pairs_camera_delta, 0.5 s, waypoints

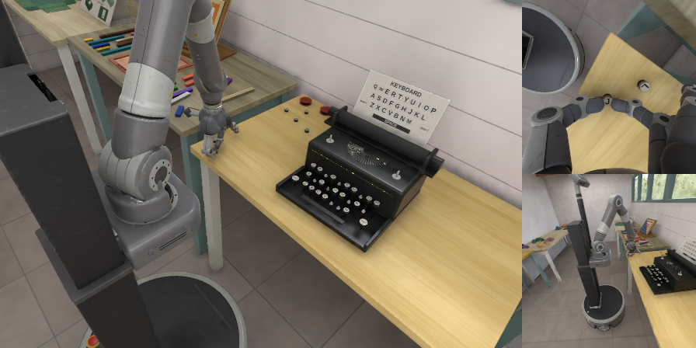R -161 -88 1236, -4 71 71, 32 -66 68, 10, tips 0 -20 158, 30 120 161, 0 13 160, -30 120 161. Base. Camera 784, 5 -74 -67

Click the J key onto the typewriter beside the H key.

position x=+31 y=-8 z=-60 rotation rx=-0.6 ry=+7.3 rz=+6.8 grip=-3 thumb thumb_x=+0 thumb_y=+2 thumb_z=-1 index index_x=+0 index_y=-7 index_z=+5 middle middle_x=+0 middle_y=-2 middle_z=-1 ring ring_x=+0 ring_y=-9 ring_z=+7 | base forward=+0 left=+0 turn_left=+0.0
